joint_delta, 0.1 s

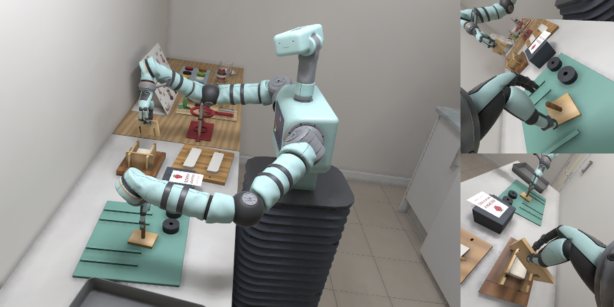R joints 73 28 -22 65 118 -123 12, 572 -107 1058, -19 -6 -98, 31 94 -11, 2, tips 14 32 105, 18 47 104, 1 45 102. L joints 52 64 -33 71 144 -107 -44, 513 349 968, 0 -1 -100, 0 100 -1, 71, tips 13 2 104, 17 -81 106, 3 -81 105. Torso joints 268. Base. Camera 376 1251 1710, -8 -87 -48, -99 2 13

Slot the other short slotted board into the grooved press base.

R477500517519495492407499t501525489i498487494m503490494 L500500500500500500500499t500500500i500500500m500500500
